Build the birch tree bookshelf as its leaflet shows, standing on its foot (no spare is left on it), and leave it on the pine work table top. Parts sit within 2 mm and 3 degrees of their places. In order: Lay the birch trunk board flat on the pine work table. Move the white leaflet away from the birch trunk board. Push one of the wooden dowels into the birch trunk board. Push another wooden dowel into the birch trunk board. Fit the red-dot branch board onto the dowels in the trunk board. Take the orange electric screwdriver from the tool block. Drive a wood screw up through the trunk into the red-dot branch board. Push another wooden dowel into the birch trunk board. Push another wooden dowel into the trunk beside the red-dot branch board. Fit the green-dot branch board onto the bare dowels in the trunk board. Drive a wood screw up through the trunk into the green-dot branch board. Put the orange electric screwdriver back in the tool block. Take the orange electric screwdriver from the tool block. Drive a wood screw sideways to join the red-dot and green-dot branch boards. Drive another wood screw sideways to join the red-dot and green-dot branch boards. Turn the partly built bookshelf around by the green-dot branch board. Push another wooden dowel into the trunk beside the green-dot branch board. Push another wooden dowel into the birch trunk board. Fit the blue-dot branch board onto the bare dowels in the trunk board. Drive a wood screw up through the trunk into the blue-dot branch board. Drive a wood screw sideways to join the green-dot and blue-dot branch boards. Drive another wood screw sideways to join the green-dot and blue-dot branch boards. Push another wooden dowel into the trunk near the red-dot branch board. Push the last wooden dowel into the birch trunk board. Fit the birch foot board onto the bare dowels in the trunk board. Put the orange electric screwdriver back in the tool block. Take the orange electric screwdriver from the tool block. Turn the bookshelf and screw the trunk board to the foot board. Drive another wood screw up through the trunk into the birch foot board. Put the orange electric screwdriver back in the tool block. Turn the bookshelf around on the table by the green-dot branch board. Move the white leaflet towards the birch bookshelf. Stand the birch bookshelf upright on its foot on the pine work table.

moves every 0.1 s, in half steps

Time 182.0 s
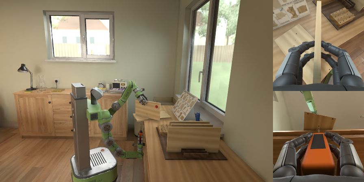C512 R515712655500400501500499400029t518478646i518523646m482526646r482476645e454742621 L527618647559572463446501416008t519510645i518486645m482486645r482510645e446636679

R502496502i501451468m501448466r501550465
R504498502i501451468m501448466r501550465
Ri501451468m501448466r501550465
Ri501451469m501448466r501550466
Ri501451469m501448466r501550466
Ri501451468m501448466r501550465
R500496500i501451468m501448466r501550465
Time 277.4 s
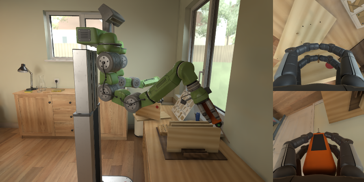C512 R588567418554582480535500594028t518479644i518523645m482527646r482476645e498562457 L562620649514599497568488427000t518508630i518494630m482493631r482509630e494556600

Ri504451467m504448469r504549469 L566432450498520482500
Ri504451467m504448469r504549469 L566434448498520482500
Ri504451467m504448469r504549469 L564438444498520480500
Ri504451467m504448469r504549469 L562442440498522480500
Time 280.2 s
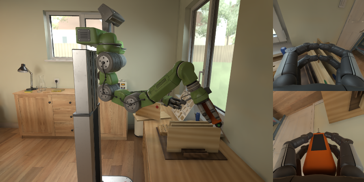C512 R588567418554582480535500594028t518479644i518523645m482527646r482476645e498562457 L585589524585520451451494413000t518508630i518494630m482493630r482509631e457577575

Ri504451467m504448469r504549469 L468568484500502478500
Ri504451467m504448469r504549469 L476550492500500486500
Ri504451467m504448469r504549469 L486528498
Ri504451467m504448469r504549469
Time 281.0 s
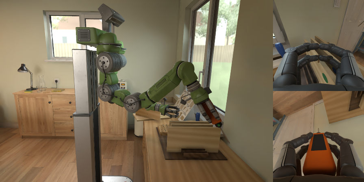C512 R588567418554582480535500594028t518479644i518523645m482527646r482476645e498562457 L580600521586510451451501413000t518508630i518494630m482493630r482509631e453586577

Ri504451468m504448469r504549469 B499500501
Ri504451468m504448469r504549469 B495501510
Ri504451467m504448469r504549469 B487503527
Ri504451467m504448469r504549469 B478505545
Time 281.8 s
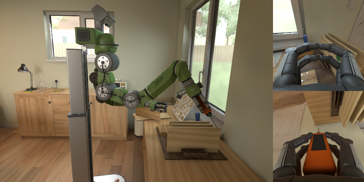C512 R591567449557582490517500599028t518479644i518523645m482527646r482476645e496562472 L564600549594510468467500405000t518508630i518494630m482493630r482509631e427586580

Ri504451467m504448469r504549469 B485503532
Ri504451467m504448469r504549469 B494501514
Ri504451468m504448469r504549469
Ri504451468m504448469r504549469
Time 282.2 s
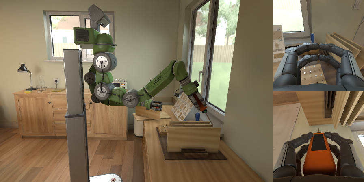C512 R591567461557582494510500600028t518479644i518523645m482527646r482476645e495562476 L557600559596510475475500403000t518508630i518494630m482493630r482509631e420586580

Ri504451468m504448469r504549469
Ri504451467m504448469r504549469
Ri504451467m504448469r504549469
Ri504451468m504448469r504549469
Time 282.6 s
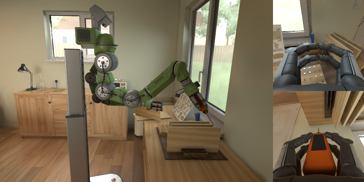C512 R591567461557582495509500600028t518479644i518523645m482527646r482476645e495562476 L557600559596510475475500403000t518508630i518494630m482493630r482509631e420586580

Ri504451468m504448469r504549469
Ri504451468m504448469r504549469
Ri504451468m504448469r504549469
Ri504451468m504448469r504549469
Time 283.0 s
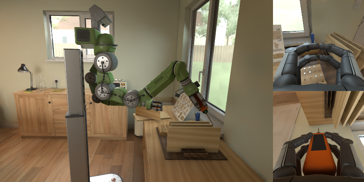C512 R592568461557582495510500600028t518479644i518523645m482527646r482476645e495562476 L557601559596510475475500403000t518508630i518494630m482493630r482509631e420586580

Ri504451468m504448469r504549469
Ri504451468m504448469r504549469
R496502502i504451468m504448469r504549469 L496504500
R496516502i504451468m504448469r504549469e500518500 L498518500e502520500
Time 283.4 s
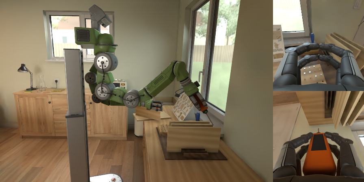C512 R591568461557582495510500600028t518479644i518523645m482527646r482476645e495562476 L557601559596510475475500403000t518508630i518494630m482493630r482509631e420586580

R498534502i504451468m504448469r504549469e500534500 L498536502e502536500
R498546500i504451468m504448469r504549469e500544500 L498546502e502546500
R498542500i504451468m504448469r504549469e500546500 L498544502e502546500
R496534500i504451468m504448469r504549469e504542500 L498536500e502544500
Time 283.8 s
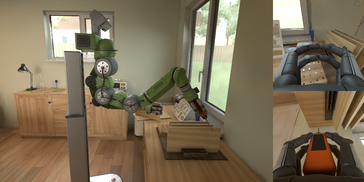C512 R592576461557582495510500600028t518479644i518523645m482527646r482476645e494571476 L557609559596510475475500403000t518508630i518494630m482493630r482509631e420594580

R496518502i504451468m504448469r504549469e504528500 L498522502e502530500
R496504502i504451468m504448469r504549469
Ri504451468m504448469r504549469
Ri504451468m504448469r504549469
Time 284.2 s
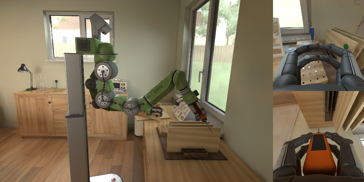C512 R592580461557582495509500600028t518479644i518523645m482527646r482476645e495574476 L557613559596510475475500403000t518508630i518494630m482493630r482509631e420598580

Ri504451468m504448469r504549469
Ri504451468m504448469r504549469
Ri504451468m504448469r504549469 L498512500
Ri504451468m504448469r504549469 L498534502
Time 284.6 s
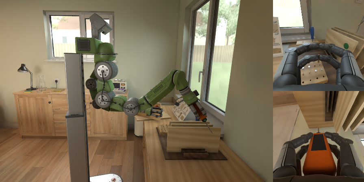C512 R592580461557582495510500600028t518479644i518523645m482527646r482476645e495574476 L557615559596510475475500403000t518508630i518494630m482493630r482509631e420599580

Ri504451468m504448469r504549469 L498554504500502500500
Ri504451468m504448469r504549469 L498564504
Ri504451468m504448469r504549469 L498562502500500500500
Ri504451468m504448469r504549469 L496552502500498500500
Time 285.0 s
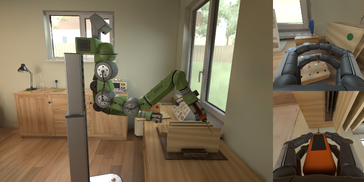C512 R592580461557582495510500600028t518479644i518523645m482527646r482476645e495574476 L557627560596510475474500403000t518508630i518494630m482493630r482509631e421604580

Ri504451468m504448469r504549469 L496540500
Ri504451468m504448469r504549469 L496530500
Ri504451468m504448469r504549469 L498526500
Ri504451468m504448469r504549469 L498526502
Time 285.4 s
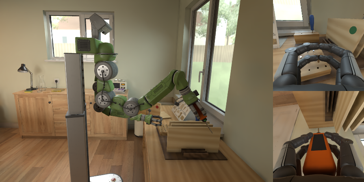C512 R591580461557582495510500600028t518479644i518523645m482527646r482476645e495574476 L557634560596510475475500403000t518508630i518494630m482493630r482509631e422606580

Ri504451468m504448469r504549469 L498524500
Ri504451468m504448469r504549469 L496522500
Ri504451468m504448469r504549469 L496516500
Ri504451468m504448469r504549469 L496512502
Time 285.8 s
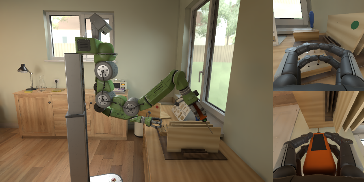C512 R592580461557582495510500600028t518479644i518523645m482527646r482476645e495574476 L557638560596510475475500403000t518508630i518494630m482493630r482509631e424606580

Ri504451468m504448469r504549469
Ri504451468m504448469r504549469
Ri504451468m504448469r504549469 L498500500
Ri504451468m504448469r504549469
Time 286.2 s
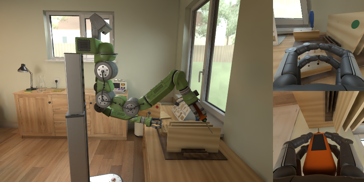C512 R592580461557582495510500600028t518479644i518523645m482527646r482476645e495574476 L557639560596510475475500403000t518508630i518494630m482493630r482509631e424606580

Ri504451468m504448469r504549469
Rt499535481i504451468m504448469r504549469
Ri504451468m504448469r504549469 L498500500
Ri504451468m504448469r504549469 L500502500
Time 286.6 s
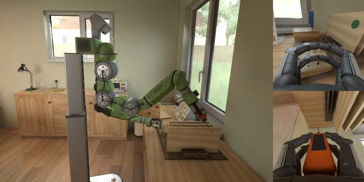C512 R592580461557582495510500600028t518479644i518523645m482527646r482476645e495574476 L557639560596510475475500403000t518508630i518494630m482493630r482509631e424606580

Ri504451468m504448469r504549469 L500504502
Ri504451468m504448469r504549469 L500506502
Ri504451468m504448469r504549469 L500506502
Ri504451468m504448469r504549469 L502506500
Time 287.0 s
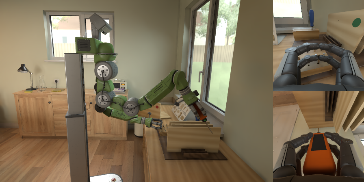C512 R592580461557582495510500600028t518479644i518523645m482527646r482476645e495574476 L558640560596510475475500403000t518508630i518494630m482493630r482509631e425606580

Ri504451468m504448469r504549469 L500504500
Ri504451468m504448469r504549469 L498504500
Ri504451468m504448469r504549469 L498504500
Ri504451468m504448469r504549469 L498504502
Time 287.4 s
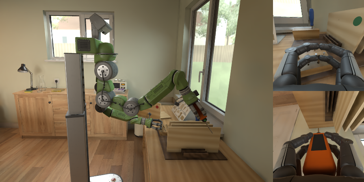C512 R592580461557582495510500600028t518479644i518523645m482527646r482476645e495574476 L558642560596510475475500403000t518508630i518494630m482493630r482509631e426607580

Ri504451468m504448469r504549469 L498502502
Ri504451468m504448469r504549469 L498502502
Ri504451468m504448469r504549469 L498502500
Ri504451468m504448469r504549469 L498504500
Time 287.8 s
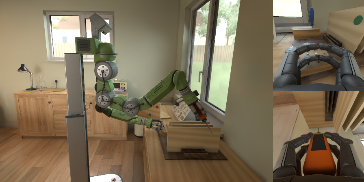C512 R592580461557582495510500600028t518479644i518523645m482527646r482476645e495574476 L558642560596510475475500403000t518508630i518494630m482493630r482509631e426607579

Ri504451468m504448469r504549469
Ri504451468m504448469r504549469 L498502500
Ri504451468m504448469r504549469 L498502500
Ri504451468m504448469r504549469
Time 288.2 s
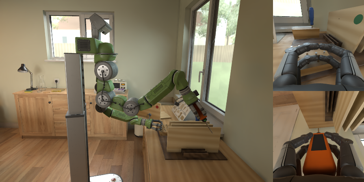C512 R592580461557582495510500600028t518479644i518523645m482527646r482476645e495574476 L558643560596510475475500403000t518508630i518494630m482493630r482509631e426607579

Ri504451468m504448469r504549469 L498500502
Ri504451468m504448469r504549469
Ri504451468m504448469r504549469
Ri504451468m504448469r504549469
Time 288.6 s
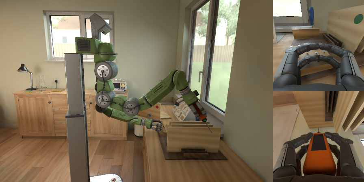C512 R592580461557582495510500600028t518479644i518523645m482527646r482476645e495574476 L558643560596510475475500403000t518508630i518494630m482493630r482509631e427607579

Ri504451468m504448469r504549469
Ri504451468m504448469r504549469
Ri504451468m504448469r504549469
Ri504451468m504448469r504549469 L498498502
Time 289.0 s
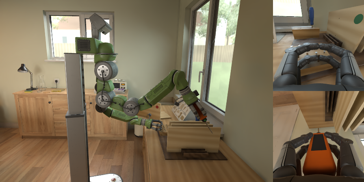C512 R592580461557582495510500600028t518479644i518523645m482527646r482476645e495574476 L558643560596510475475500403000t518508630i518494630m482493630r482509631e427607579

Ri504451468m504448469r504549469
Ri504451468m504448469r504549469
Ri504451468m504448469r504549469
Ri504451468m504448469r504549469
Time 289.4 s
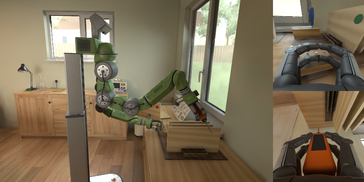C512 R592580461557582495510500600028t518479644i518523645m482527646r482476645e495574476 L558643560596510475475500403000t518508630i518494630m482493630r482509631e426607579

Ri504451468m504448469r504549469
Ri504451468m504448469r504549469
Ri504451468m504448469r504549469 Li500501499r500497498
Ri504451468m504448469r504549469 Lt500502500i500498500m500499499r500500499
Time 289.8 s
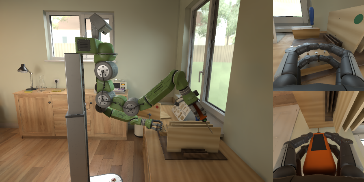C512 R592580461557582495510500600028t518479644i518523645m482527646r482476645e495574476 L558643560596510475475500403000t518508630i518494630m482493630r482509631e426607579

Ri504451468m504448469r504549469 Lt500506500i500493500m500494500r500504500
Ri504451468m504448469r504549469 Lt500507500i500491500m500492500r500506500
Ri504451468m504448469r504549469 Li500492501
Ri504451468m504448469r504549469 Lt500503500
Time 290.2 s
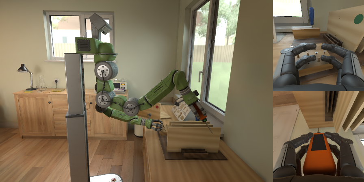C512 R592580461557582495510500600028t518479644i518523645m482527646r482476645e495574476 L558643560596510475475500403012t518514630i518487630m482486630r482514630e427607579

Ri504451468m504448469r504549469
Ri504451468m504448469r504549469
Ri504451468m504448469r504549469 L498496500
Ri504451468m504448469r504549469 L498490502
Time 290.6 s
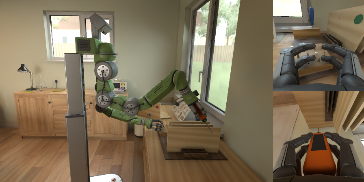C512 R592580461557582495510500600028t518479644i518523645m482527646r482476645e495574476 L558643560596510475475500403015t518516630i518485631m482485630r482515630e426607579

Ri504451468m504448469r504549469 L498484502
Ri504451468m504448469r504549469 L498480500
Ri504451468m504448469r504549469 L498476500
Ri504451468m504448469r504549469 L498474500
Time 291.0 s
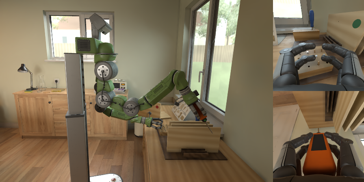C512 R592580461557582495510500600028t518479644i518523645m482527646r482476645e495574476 L558639560596510475475500403015t518516630i518485631m482485630r482515630e425606580

Ri504451468m504448469r504549469 L498468502
Ri504451468m504448469r504549469 L498460502
Ri504451468m504448469r504549469 L498454502
Ri504451468m504448469r504549469 L496448500
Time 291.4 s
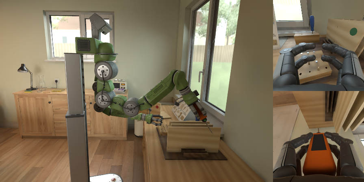C512 R592580461557582495510500600028t518479644i518523645m482527646r482476645e495574476 L558631560596510475475500403015t518516630i518485631m482485630r482515630e423606580

Ri504451468m504448469r504549469 L498442500
Ri504451468m504448469r504549469 L498444502
Ri504451468m504448469r504549469 L498452502
Ri504451468m504448469r504549469 L498464502
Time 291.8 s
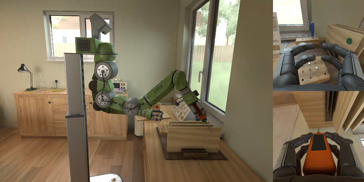C512 R591580461557582495510500600028t518479644i518523645m482527646r482476645e495574476 L558620560596511475475500403015t518516630i518485631m482485630r482515630e421603580

Ri504451468m504448469r504549469 L498476502
Ri504451468m504448469r504549469
Ri504451468m504448469r504549469 L498496500
Ri504451468m504448469r504549469
Ri504451468m504448469r504549469
Ri504451468m504448469r504549469
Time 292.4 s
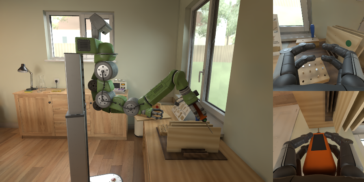C512 R592580461557582495510500600028t518479644i518523645m482527646r482476645e495574476 L558618560596510475475500403015t518516630i518485631m482485630r482515630e421602580

Ri504451468m504448469r504549469 L500500494504502500500
Ri504451468m504448469r504549469 L504500484510508500500
Ri504451468m504448469r504549469 L510504470520516500500
Ri504451468m504448469r504549469 L516506458530524500500
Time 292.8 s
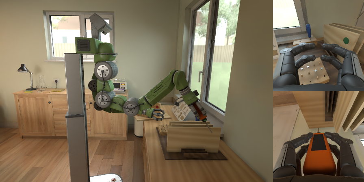C512 R591580461557582495510500600028t518479644i518523645m482527646r482476645e495574476 L560619555594513469467510406015t518516630i518485631m482485630r482515630e423602580

Ri504451468m504448469r504549469 L518506446538532500500
Ri504451468m504448469r504549469 L516510438546540500500
Ri504451468m504448469r504549469 L514512434554546500500
Ri504451468m504448469r504549469 L510514436560552498500
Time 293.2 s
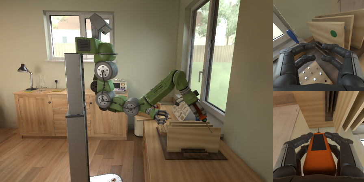C512 R592580461557582495510500600028t518479644i518523645m482527646r482476645e495574476 L564622541582528450443541429015t518516630i518485631m482485630r482515630e433602579

Ri504451468m504448469r504549469 L504516440566558496500
Ri504451468m504448469r504549469 L498518448570564494500
Ri504451468m504448469r504549469 L492516462574568494500
Ri504451468m504448469r504549469 L486512480574570494500
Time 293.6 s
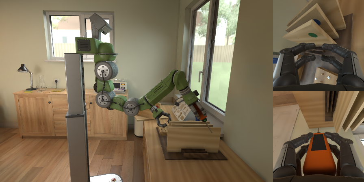C512 R592580461557582495510500600028t518479644i518523645m482527646r482476645e495574476 L563627531557554439426566489015t518516630i518485631m482485630r482515630e448600578

Ri504451468m504448469r504549469 L482506498574572494500
Ri504451468m504448469r504549469 L478498514572574496500
Ri504451468m504448469r504549469 L476488532570574498500
Ri504451468m504448469r504549469 L476480546566572500500
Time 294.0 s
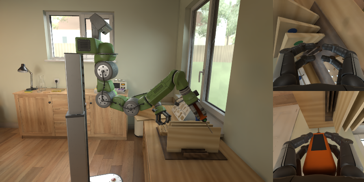C512 R592580461557582495510500600028t518479644i518523645m482527646r482476645e495574476 L558627535530582451441556559015t518516630i518485631m482485630r482515630e462594575

Ri504451468m504448469r504549469 L476472556562568502500
Ri504451468m504448469r504549469 L478464562558564504500
Ri504451468m504448469r504549469 L480456566552558506500
Ri504451468m504448469r504549469 L482454564546552506500
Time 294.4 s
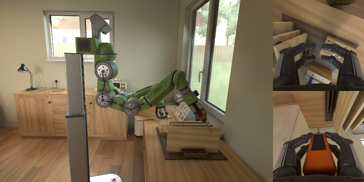C512 R592580461557582495510500600028t518479644i518523645m482527646r482476645e495574476 L553620549512597478475524594015t518516630i518485631m482485630r482515630e472586573

Ri504451468m504448469r504549469 L484456558540544508500
Ri504451468m504448469r504549469 L488460550534536508500
Ri504451468m504448469r504549469 L490466540524528506500
Ri504451468m504448469r504549469 L492476528516518504500
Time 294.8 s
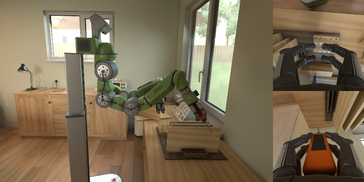C512 R592580461557582495510500600028t518479644i518523645m482527646r482476645e495574476 L551613558505600496497504600015t518516630i518485631m482485630r482515630e477579572

Ri504451468m504448469r504549469 L494486514510508504500
Ri504451468m504448469r504549469 L496494506504502502500
Ri504451468m504448469r504549469
Ri504451468m504448469r504549469
Ri504451468m504448469r504549469
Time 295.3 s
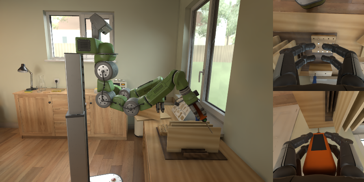C512 R592580461557582495510500600028t518479644i518523645m482527646r482476645e495574476 L551612560503600500500500600015t518516630i518485631m482485630r482515630e477577572

R496492502i504451468m504448469r504549469 L498494500
R496480502i504451468m504448469r504549469e502484500 L498484500e502486500
R496464502i504451468m504448469r504549469e502468500 L496466502e502470500
R496450502i504451468m504448469r504549469e504456500 L496452502e502456500
